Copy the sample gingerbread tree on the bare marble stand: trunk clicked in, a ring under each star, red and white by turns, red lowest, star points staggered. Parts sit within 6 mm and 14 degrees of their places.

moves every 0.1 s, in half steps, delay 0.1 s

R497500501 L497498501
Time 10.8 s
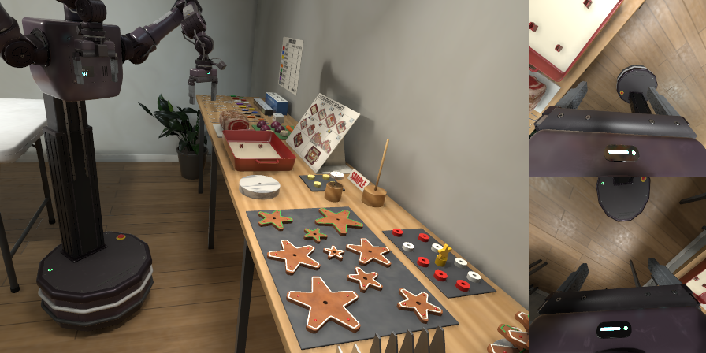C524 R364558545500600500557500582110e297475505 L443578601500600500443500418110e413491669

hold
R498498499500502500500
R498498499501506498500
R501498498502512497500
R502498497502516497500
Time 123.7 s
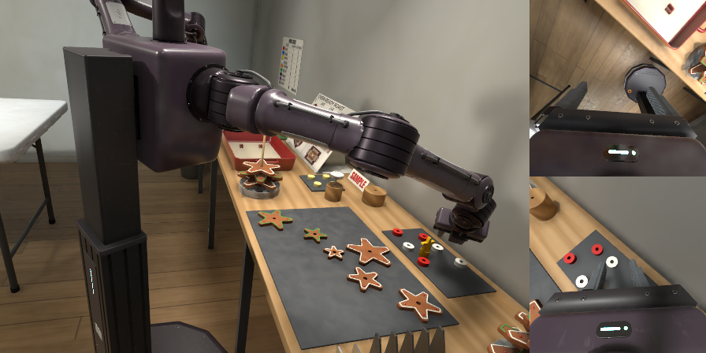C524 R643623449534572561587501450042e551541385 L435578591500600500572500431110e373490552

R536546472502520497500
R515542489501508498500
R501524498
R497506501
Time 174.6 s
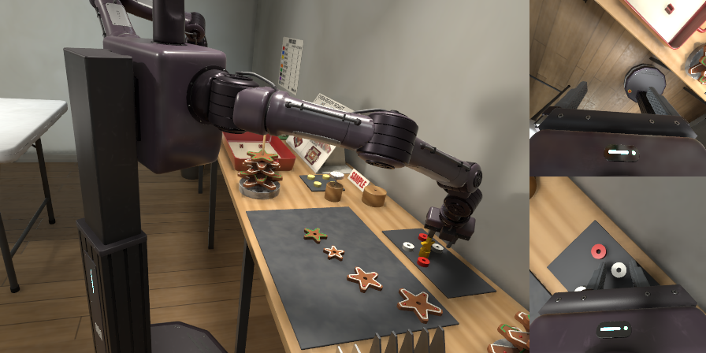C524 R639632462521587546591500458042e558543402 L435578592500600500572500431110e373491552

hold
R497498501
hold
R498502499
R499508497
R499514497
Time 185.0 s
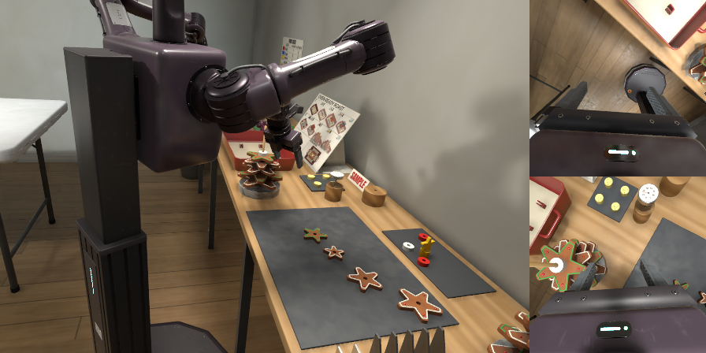C524 R533601509535587535571500430081e555508435 L435578592500600500572500431110e373490552

R576520421500530500500e517520422
R572522416500530500500e513520414
R569520414500530500500e506528417
R567522413500530500500e501532413
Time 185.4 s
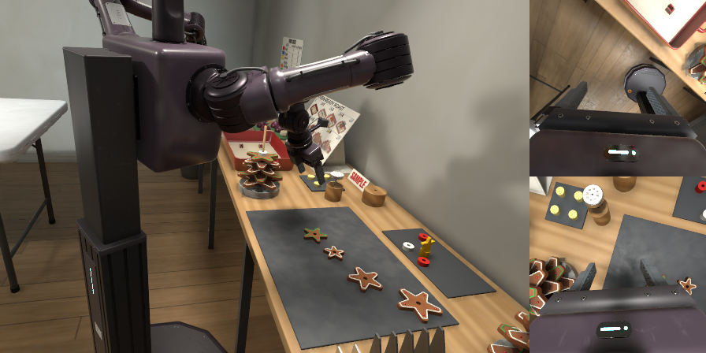C524 R550606492542587526553500415081e557513416 L435578592500600500572500431110e373491552

R567520413500532500500e497540408
R567520413500532500500e491556404
R567522413499530502500e481556404
R567522413497530501500e474556411
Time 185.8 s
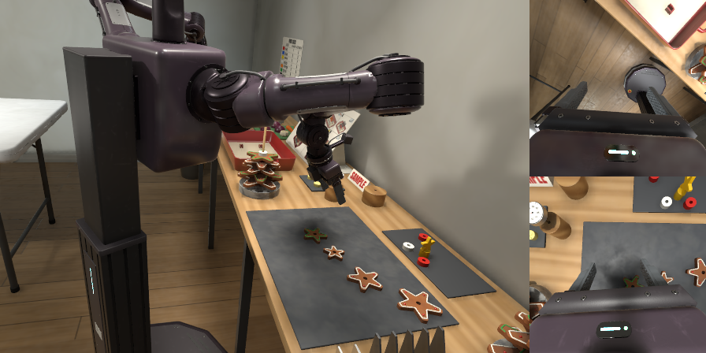C524 R564611473546587516531501405081e554524394 L435578592500600500572500431110e373491552

R567520413498530499500e468558420
R566520412498530499500e463556426
R564520410500532500500
R557522406500532500500
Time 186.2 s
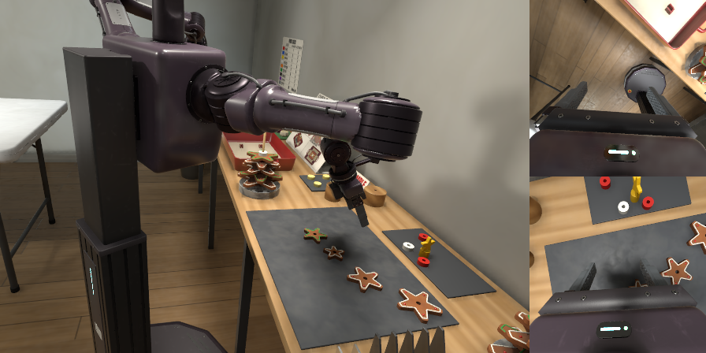C524 R579616453547588504509500400081e545536377 L435578592500600500572500431110e373490552

R551520404500530500500
R542518400500530500500
R534518397500532500500
R524518395500532500500
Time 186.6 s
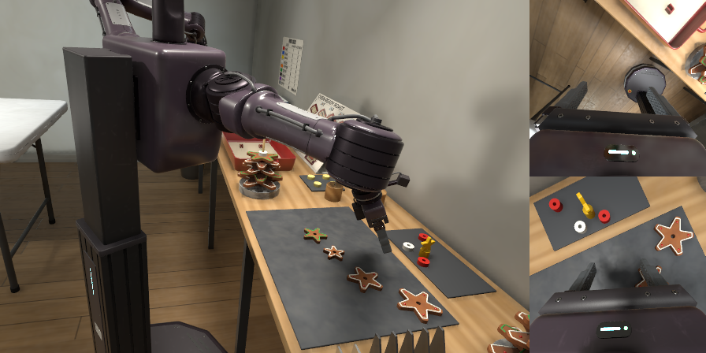C524 R589621431546588493485500401081e534542366 L435578592500600500572500431110e373490552

R518518393500530500500
R511524399498528499500
R508530414498524499500
R504536445500516500500
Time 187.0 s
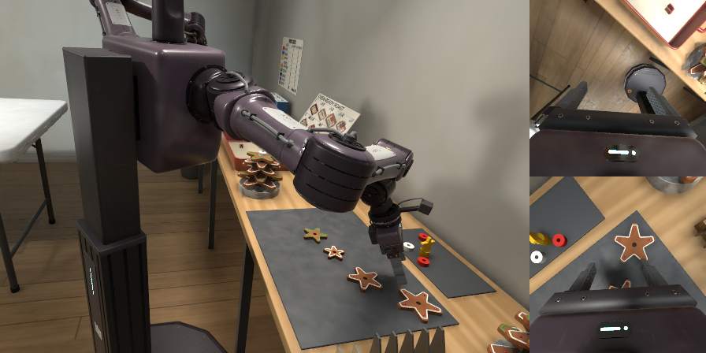C524 R592626409544588483464500407081e524545359 L435578591500600500572500431110e373490552

R503536475
R500522493
hold
hold
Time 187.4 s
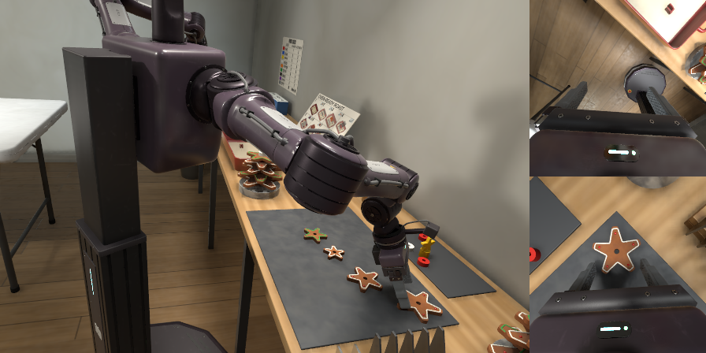C524 R593632404543588481459500409081e523544359 L435578592500600500572500431110e373490552

hold
hold
hold
R497500501
R498500503
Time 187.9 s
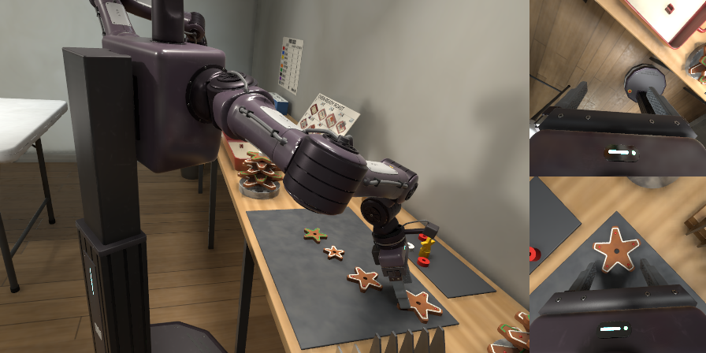C524 R593632404543588481459500409081e523544359 L435578591500600500572500431110e373490552

hold
hold
hold
R497500498
R496506499
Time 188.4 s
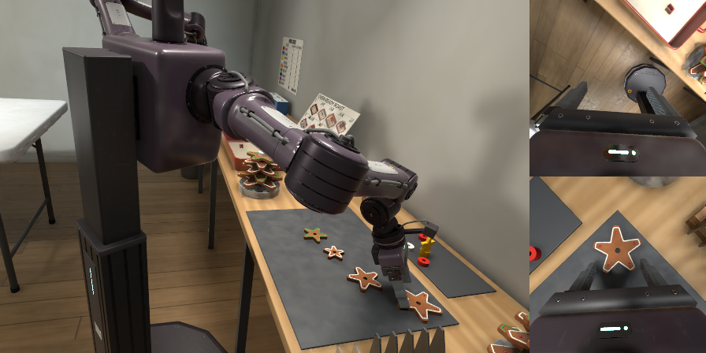C524 R593632404543588481459500409081e523544359 L435578592500600500572500431110e373490552

R496510499
R497510501
R498508499
R498508499
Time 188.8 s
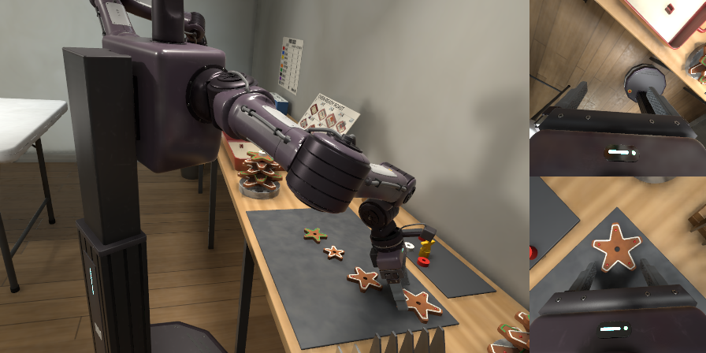C524 R593635404543588481459500409081e524544359 L435578592500600500572500431110e373490552

R498508499
hold
hold
hold
R497500501500502500495
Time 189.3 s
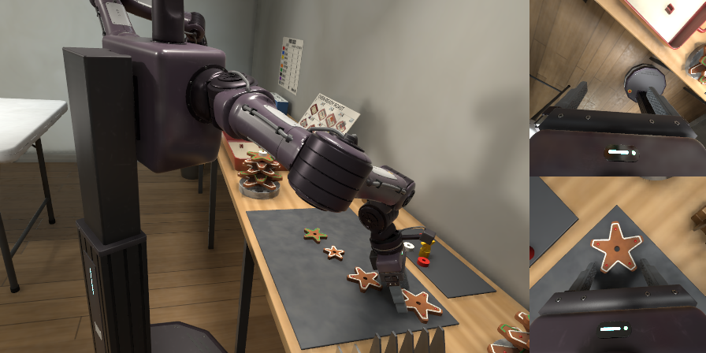C524 R593636404543588481459500409081e525544360 L435578592500600500572500431110e373490552

hold
R498498499
hold
R498498499501498498495
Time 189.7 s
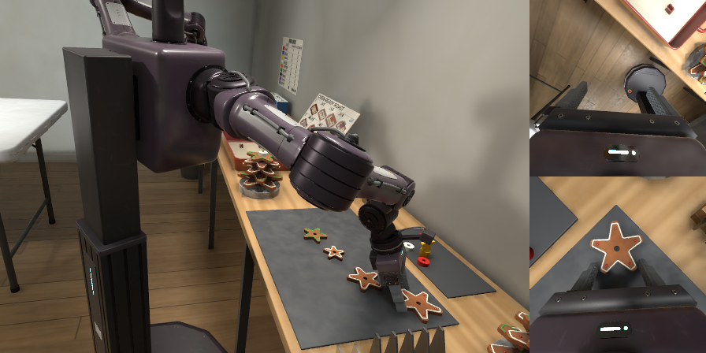C524 R593636404542588480459500409076e525543360 L435578592500600500572500431110e373490552

hold
R497498498500500500495
R497498501
R499498502500500500495
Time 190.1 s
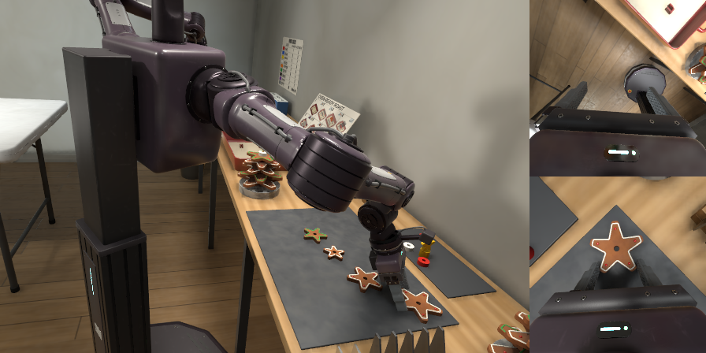C524 R593636404543588481459500409069e524544359 L435578591500600500572500431110e373490552

R498500499
R498490499500500500495
R497468498
R506448509500498500500
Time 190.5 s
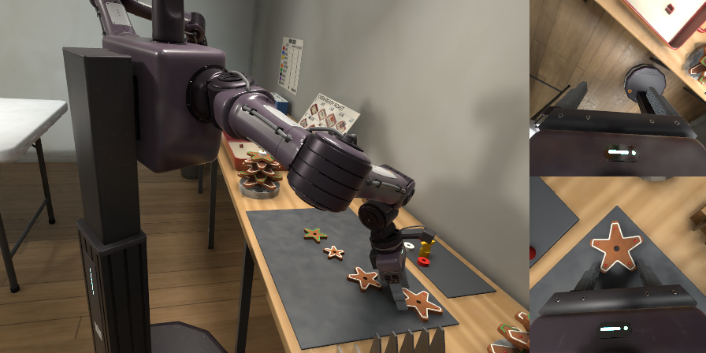C524 R593633404543588481459500409069e523544359 L435578592500600500572500431110e373490552

R520434528500494500500
R537434552498488499500
R551444571498484499500
R558452581500480500500
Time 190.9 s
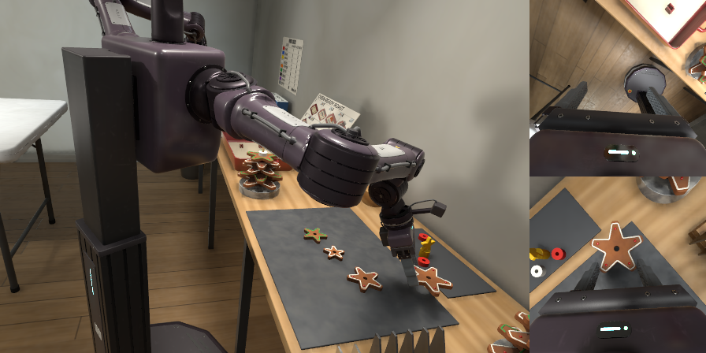C524 R601620414544588484467500406069e532541364 L435578591500600500572500431110e373490552

R559452584500480500500
R557452583501480498500
R557454580501480498500
R555452582501478498500
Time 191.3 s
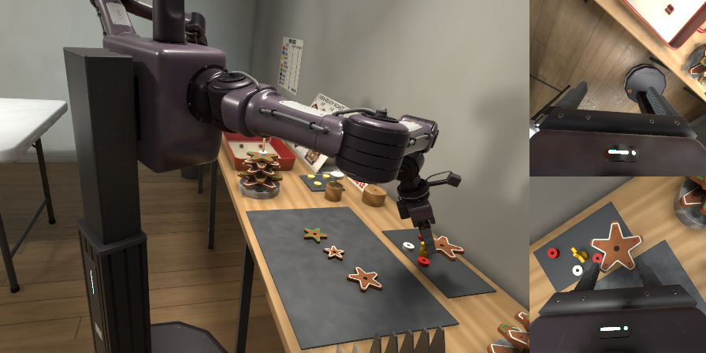C524 R614610432546588492482500402069e544537376 L435578592500600500572500431110e373490552

R550450586500478500500e546468568 Le505500503
R533450590500476500500e538464565
R509448593499474497500
R475454590499472497500
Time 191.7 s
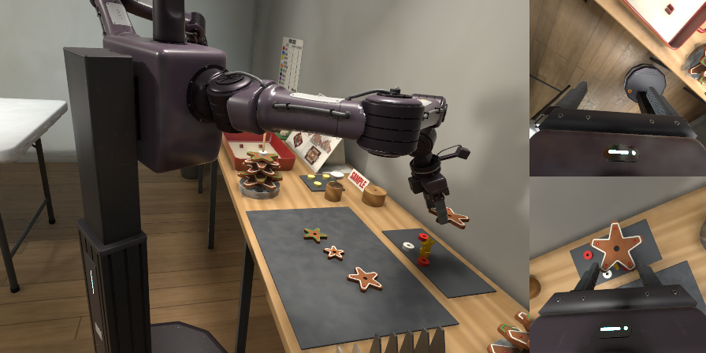C524 R622600452547588500500500400069e552530389 L435578592500600500572500431110e373491552

R441460578501474498500
R419468565502476501500
R407474555500478500500
R402478551500478500500
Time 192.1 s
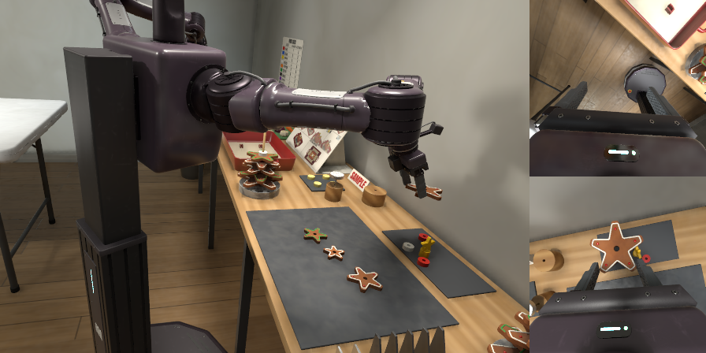C524 R607593468547588509519500402069e554528391 L435578591500600500572500431110e373491552

R400480550499480502500e503470517
R400480550499480502500e503454524
R401478549500480500500e501448530
R399480547500480500500e502452536
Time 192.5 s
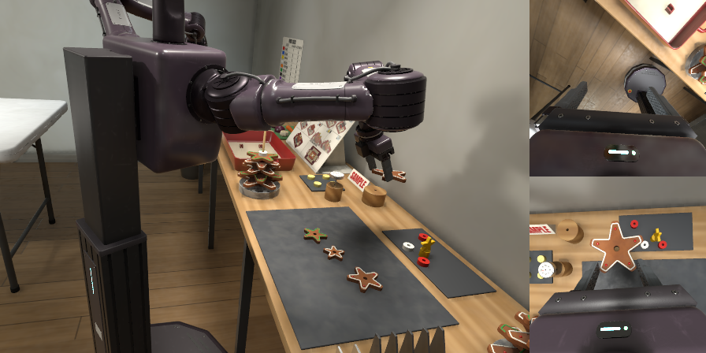C524 R586588480545588516534500406069e554520396 L435578592500600500572500431110e373490552

R401478546499480502500e499446543
R402480547501480503500e497446551
R401478549502480501500e491440555
R401480549500480500500e490444564
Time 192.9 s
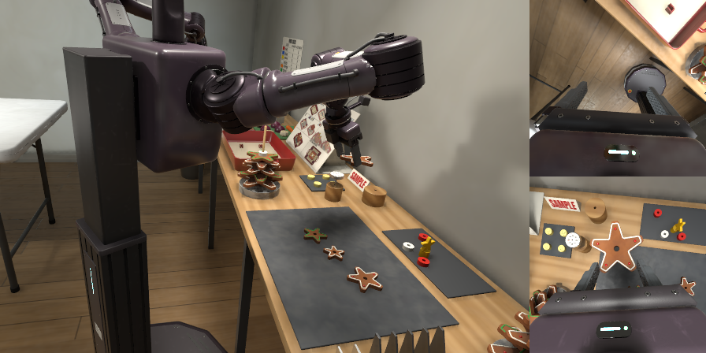C524 R564584491542588523548500412069e553508406 L435578592500600500572500431110e373490552

R401478549500478500500e483442564
R401478549501478503500e473438564
R402478547501480503500e472446566
R401478546500480500500
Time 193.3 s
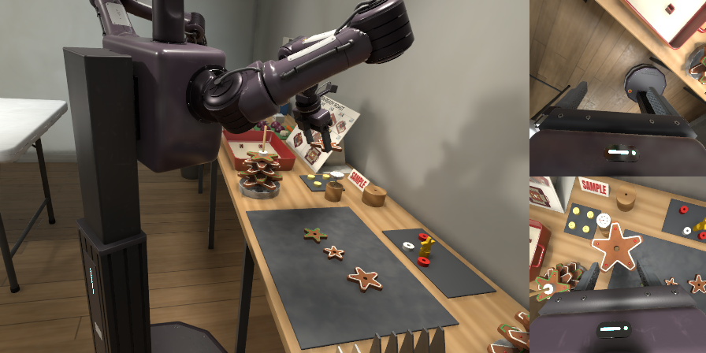C524 R543579503538588529561500421069e548495420 L435578592500600500572500431110e373490552

R399480547500480500500
R402480547502480501500
R402478547502478501500e465472566
R405480546500480500500e457472565
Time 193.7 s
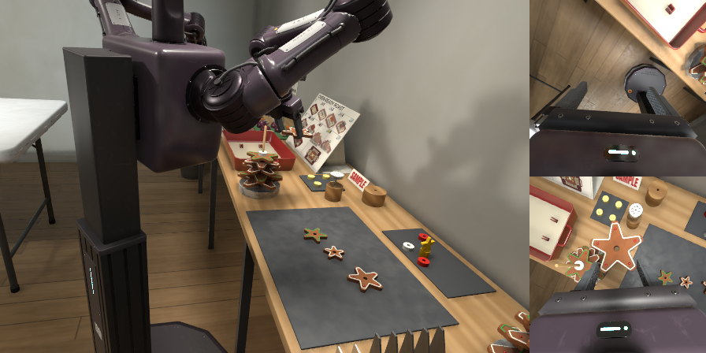C524 R521575514533588534573500431069e542488437 L435578592500600500572500431110e373490552

R412482546500482500500e457478563
R423486544502486501500e462486559
R442494545e466494557
R462506537499498502500e472502551
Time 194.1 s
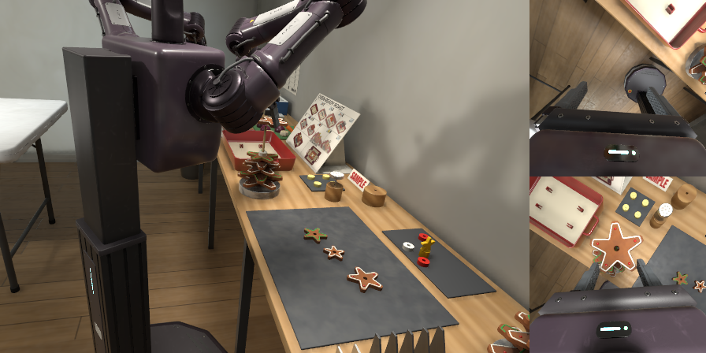C524 R505572525529588537579500439069e532484450 L435578592500600500572500431110e373490552

R480516522e485506536
R492516509
R498510499
R501502496503500499500
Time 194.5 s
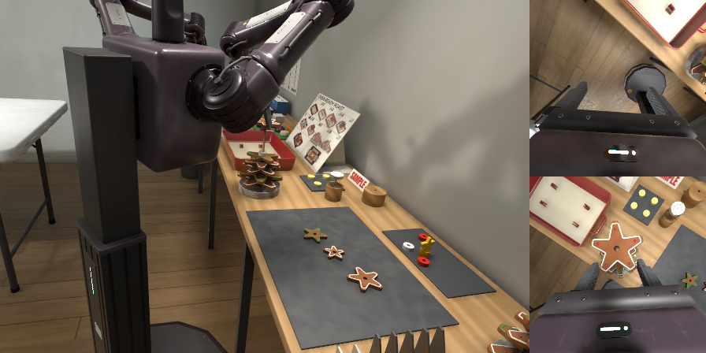C524 R502576529529588537579500439069e530485456 L435578592500600500572500431110e373490552

R501498496
hold
hold
hold
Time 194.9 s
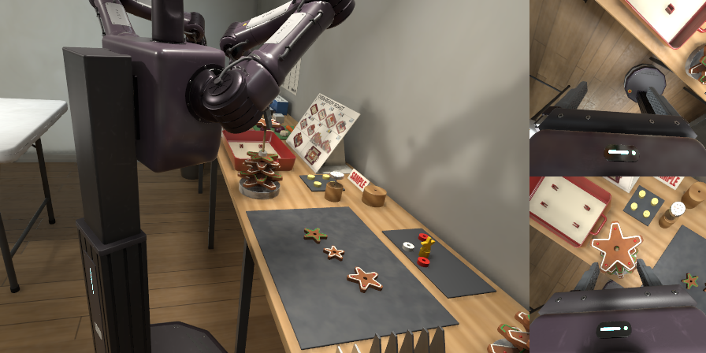C524 R502575529529588538579500439069e530485455 L435578592500600500572500431110e373490552

R502498494
hold
hold
hold
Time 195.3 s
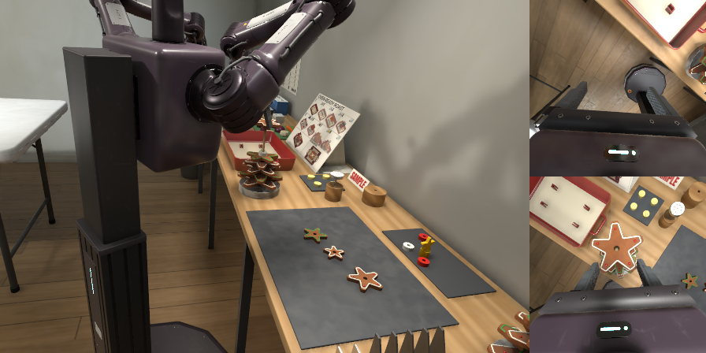C524 R502575529529588538579500439069e531485455 L435578592500600500572500431110e373490552

hold
hold
hold
R501500496
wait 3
R499500497
R498502499
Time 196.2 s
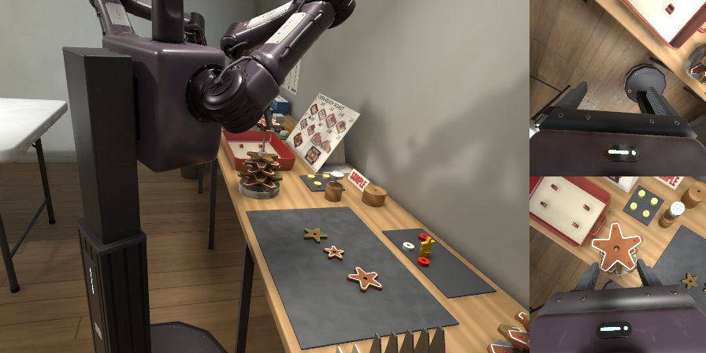C524 R502576529529588538579500439069e531485455 L435578592500600500572500431110e373490552

R498504499
R499506497
hold
hold
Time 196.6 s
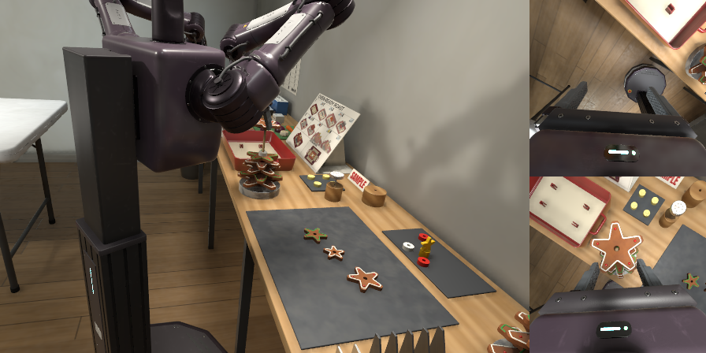C524 R502577529529588537579500439069e531486456 L435578592500600500572500431110e373490552

hold
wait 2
R499506497
R499514497
R499522497
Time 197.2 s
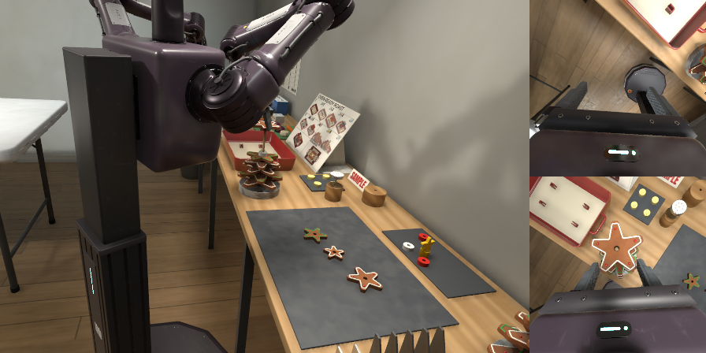C524 R502578529529588538579500439069e531486457 L435578592500600500572500431110e373490552

R499532497
R501550496
R501564496
R499566497e498528535
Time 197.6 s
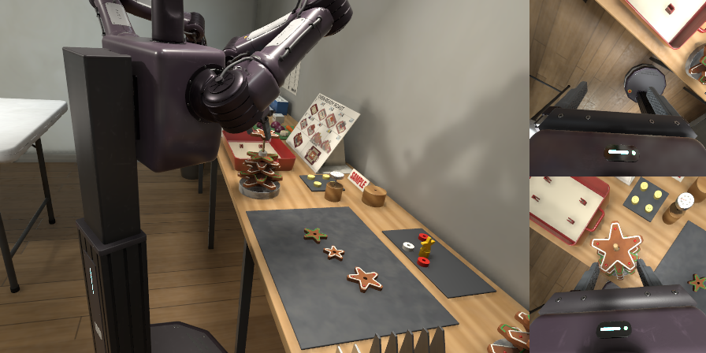C524 R502589529529588537579500439069e531491462 L435578592500600500572500431110e373490552

R499560497e497526532
R499544497e499522523
R499526497500500500513
R501512496
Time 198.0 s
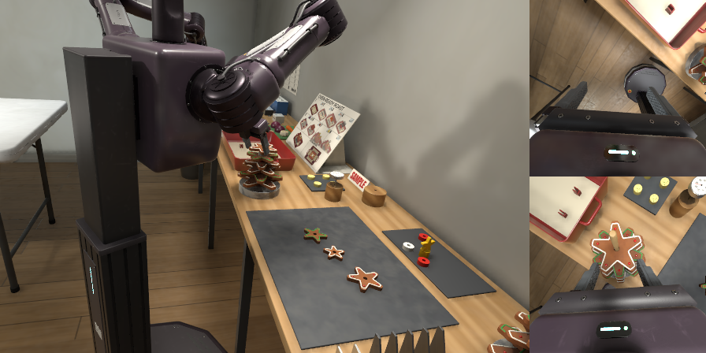C524 R502600529529588537579500439069e531495468 L435578592500600500572500431110e373491552

hold
hold
hold
hold
R496480492
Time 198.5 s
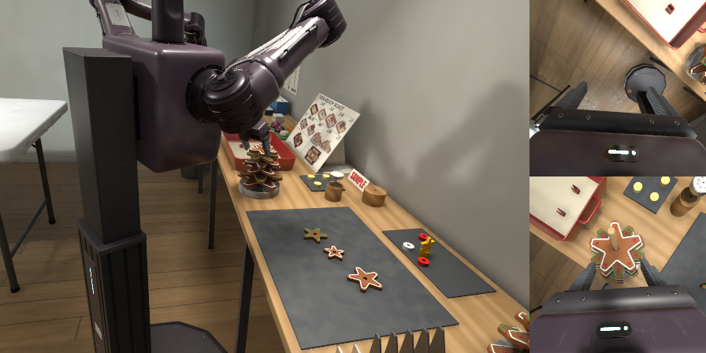C524 R502600529529588537579500439082e531496468 L435578592500600500572500431110e373491552

R492460483500500500460
R492448463500498500500
R499446448503496499500
R542456461504496498500
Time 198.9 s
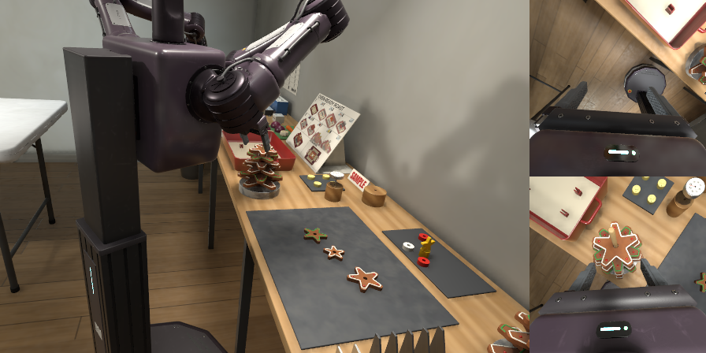C524 R501591524528588538580500440074e533490460 L435578592500600500572500431110e373491552

R583468485504496498500
R603474495504494498500e555508409
R605476492502494497500e550512406
R602478483504494498500e546522401
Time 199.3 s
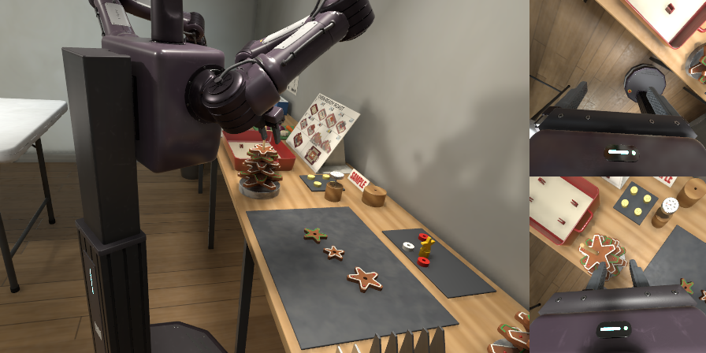C524 R519584520528586542582500443042e544491439 L435578592500600500572500431110e373490552

R599482473505492496500e541532395
R597488462505492496500e533540392
R595492454505494496500e524546391
R593494450505494496500e523566389
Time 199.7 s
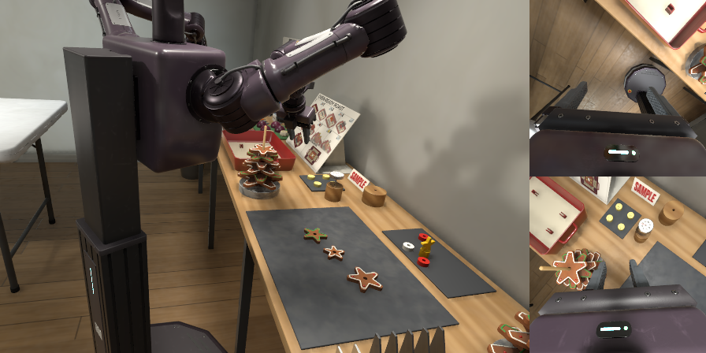C524 R540581513528584546585500448042e551500415 L435578592500600500572500431110e373491552

R591496446504494498500e516582392
R592498444504494498500
R589498445505494496500e493582408
R589498445505494496500
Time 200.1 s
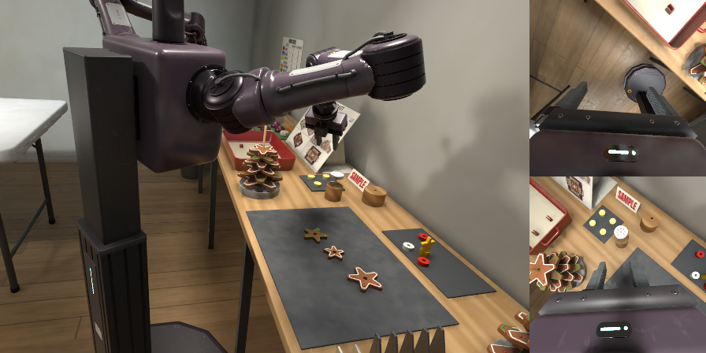C524 R560581502527582550588501452042e551518391 L435578592500600500572500431110e373491552

R590500443504494498500
R589498445504494498500
R589498445505494496500
R586500445505494496500
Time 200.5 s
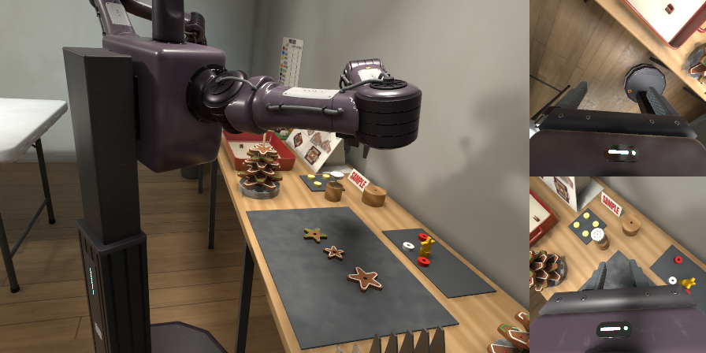C524 R580581489526580554590501456042e545531378 L435578592500600500572500431110e373490552

R585504444504494498500
R581514442504494498500
R578526440505494496500
R569540438505492496500
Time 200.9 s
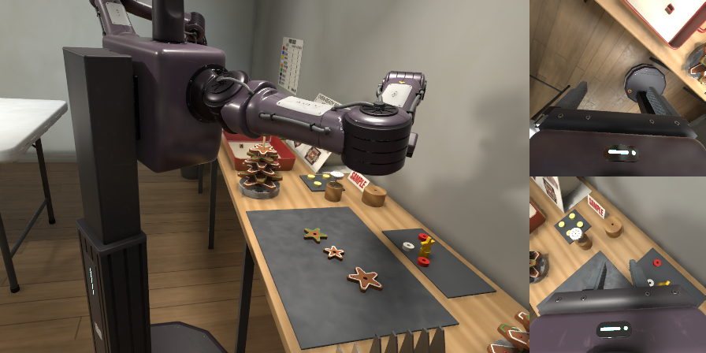C524 R598583476524578558592501461042e541537373 L435578592500600500572500431110e373490552

R560554437505492496500
R547566438505494496500
R536574440504494498500
R531576444506494499500
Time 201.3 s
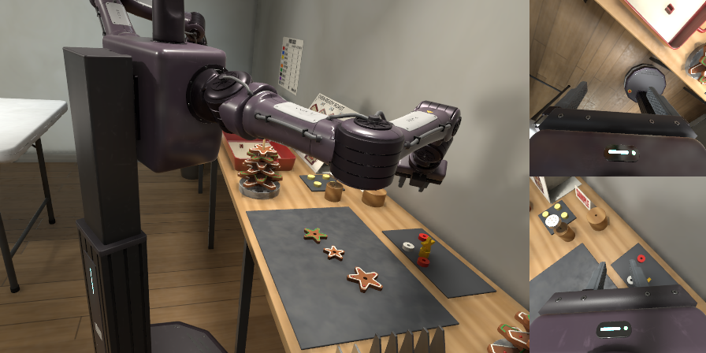C524 R611597463522575562594500466042e538540370 L435578591500600500572500431110e373490552

R529580444507494497500
R527582443505494496500
R526580445504494498500
R523576453504496498500
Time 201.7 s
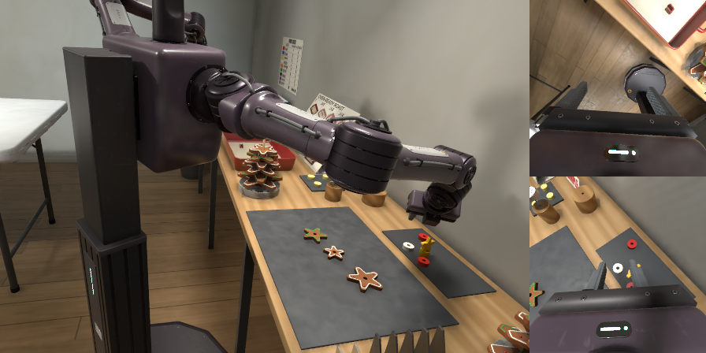C524 R617615450520572566596500471042e539540370 L435578591500600500572500431110e373490552

R519572462503498499500
R509558477503498499500
R501544491e518504520
R498522496e509506511
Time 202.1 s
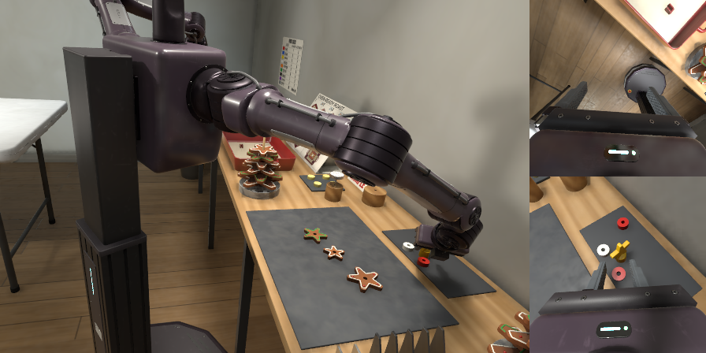C524 R621630443518571568597500474042e544540375 L435578591500600500572500431110e373491552

R497504498e504504505
Re503500502
hold
hold
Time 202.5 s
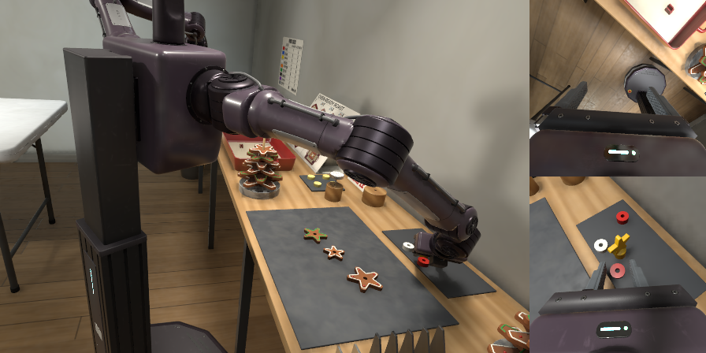C524 R621632443519570568596500474042e544540375 L435578591500600500572500431110e373491552

hold
hold
R496496502
R495496504
hold
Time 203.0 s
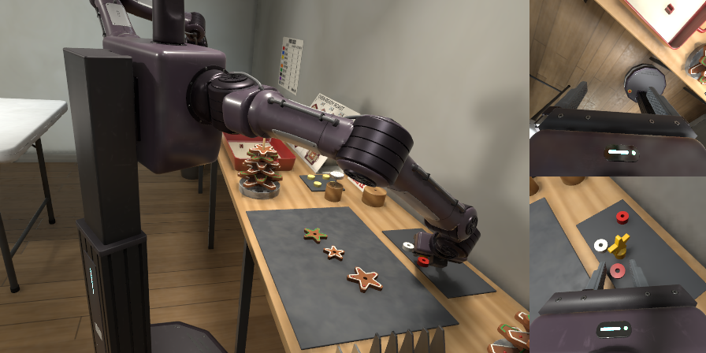C524 R621632443519571568596500473042e544540375 L435578591500600500572500431110e373491552

hold
hold
R496504499
R496512499
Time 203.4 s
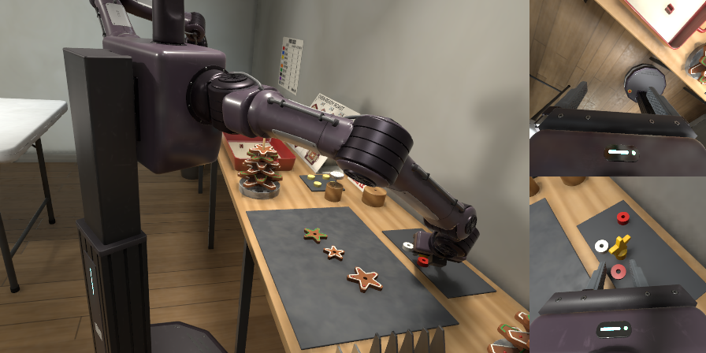C524 R621632443519570568596500473042e544540375 L435578591500600500572500431110e373491552

R496516499
R496516499
R498508499
hold
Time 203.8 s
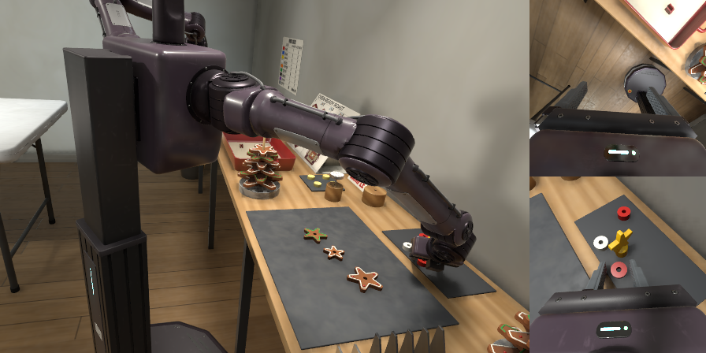C524 R620635443519571568596500474042e545540377 L435578592500600500572500431110e373491552

hold
hold
R497498501500500500482
hold
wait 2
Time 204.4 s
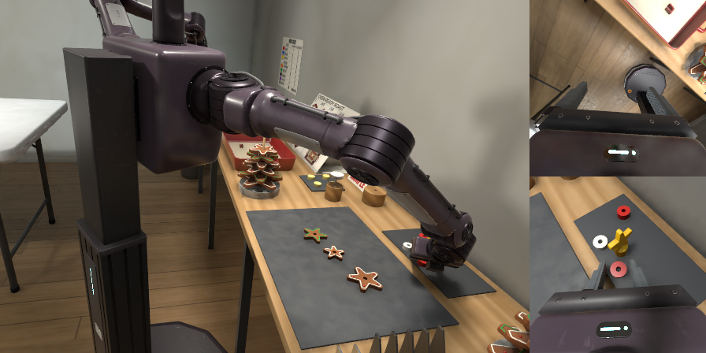C524 R621636443519571568596500473032e545540377 L435578591500600500572500431110e373491552

hold
hold
R497486501
R497464501
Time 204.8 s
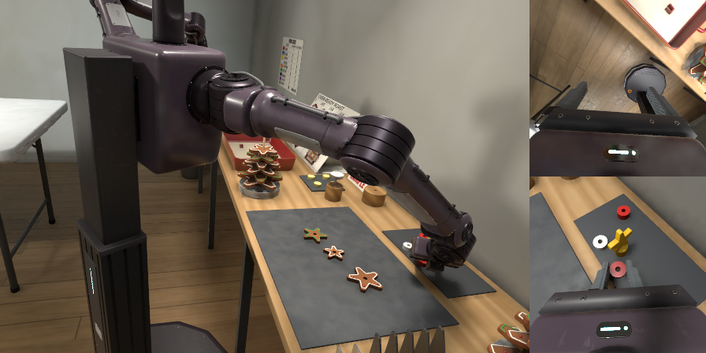C524 R620635443519571568596500474029e545540377 L435578591500600500572500431110e373491552

R481446496500498500500
R453438494500494500500e456502451
R425444492500490500500e445502445
R404456492500486500500e439498448
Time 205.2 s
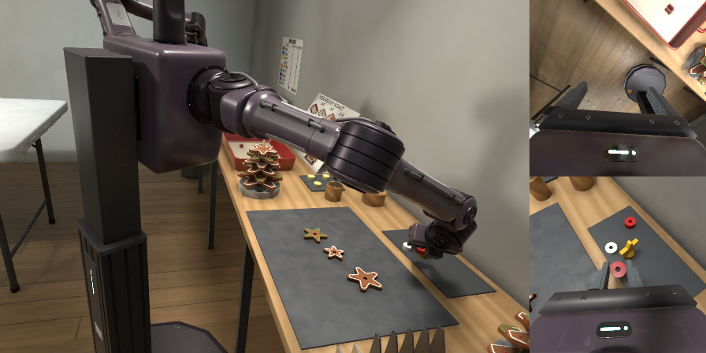C524 R612623443516570569597500477029e535541367 L435578591500600500572500431110e373491552

R395464505500486500500e442500453
R397462526500484500500e453504465
R405462546499484502500
R415462563499484502500
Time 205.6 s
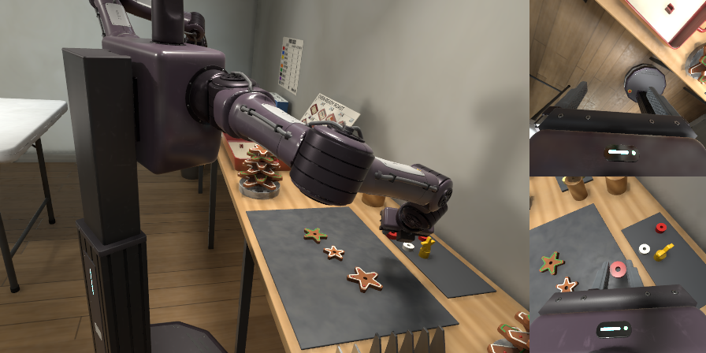C524 R590615448509571570599500488029e523541359 L435578591500600500572500431110e373491552

R423462573500484500500
R423460576502486501500
R423458576502486501500
R426460573500486500500e521506515
